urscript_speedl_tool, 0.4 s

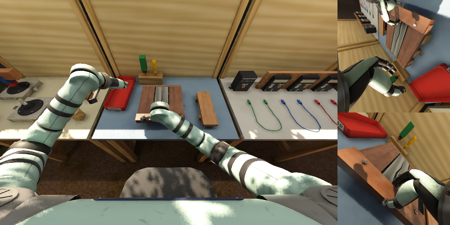R -48 539 357, 0 100 0, 0 0 100, 39, tips 13 11 105, 17 62 105, 4 63 105. L -259 390 441, -40 67 63, -91 -24 -33, 43, tips 13 -12 104, 18 -68 105, 3 -68 105. Base. Head 0 52. Camera 1455, 0 81 58, 100 0 0

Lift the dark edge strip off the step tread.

speedl(in_tool([-0.039, 0.036, -0.076, 0.00, 0.00, -0.49]), a=5) # right
rq_move(178) # right
set_thumb([0.000, 0.000, 0.000]) # right
set_index([0.000, 0.000, 0.000]) # right
set_middle([0.000, 0.000, 0.000]) # right
speedl(in_tool([0.054, 0.005, -0.030, 0.14, -0.44, 0.57]), a=5) # left
rq_move(118) # left
set_thumb([0.000, 0.000, 0.000]) # left
set_index([0.000, 0.000, 0.000]) # left
set_middle([0.000, 0.000, 0.000]) # left
set_base([0.000, 0.000, 0.000])
set_head([0.00, 0.00])
